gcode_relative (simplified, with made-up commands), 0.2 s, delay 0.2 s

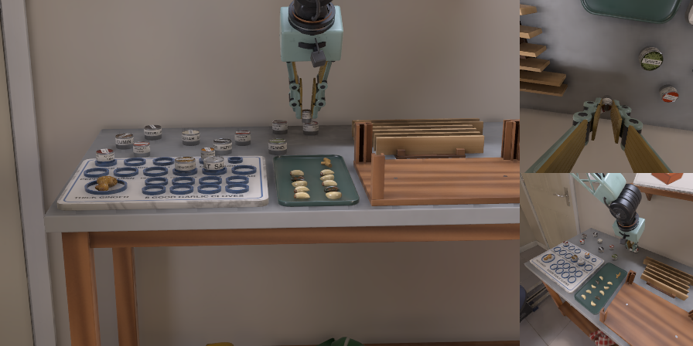R 747 -869 80, 55 0 -84, 0 100 0, 20. Camera -1025 -741 472, 96 -1 -29, -2 -100 -1

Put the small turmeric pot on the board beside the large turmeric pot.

G91 G1 X-36.1 Y29.0 Z1.7 A0.0 B0.0 C0.0 S18.1
